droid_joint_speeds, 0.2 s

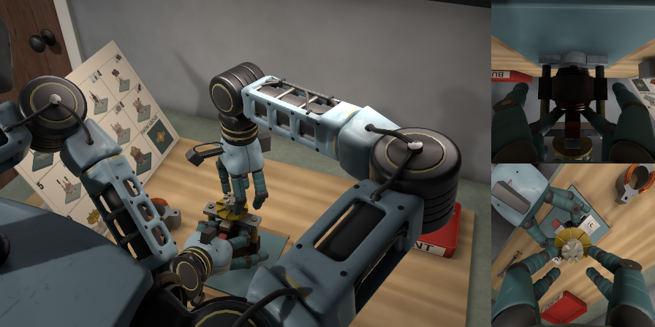R joints 102 32 -100 99 99 -85 24, 468 -95 188, 0 0 -100, 75 66 0, 40, tips 19 -28 131, 19 28 131, -19 28 131, -19 -28 131. L joints 97 -14 -128 106 -149 91 -133, 442 -80 100, 89 -6 -45, 6 100 0, 112, tips 19 64 132, 19 -71 129, -19 -17 131, -19 17 131. Torso joints 754. Base. Camera -116 -324 780, 72 27 -64, 34 -94 -1

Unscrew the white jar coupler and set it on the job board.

[0.09, 0.09, -0.09, 0.21, 0.03, 0.06, 2.19, 0.65, 0.000, 0.000, 0.000, 0.000, 0.000, 0.000, 0.000, 0.000, 0.000, 0.000, 0.000, 0.000, 0.00, 0.00, 0.00, 0.00, 0.00, 0.00, 0.00, 0.00, 0.000, 0.000, 0.000, 0.000, 0.000, 0.000, 0.000, 0.000, 0.000, 0.000, 0.000, 0.000, -0.001, 0.000, 0.000, 0.00]
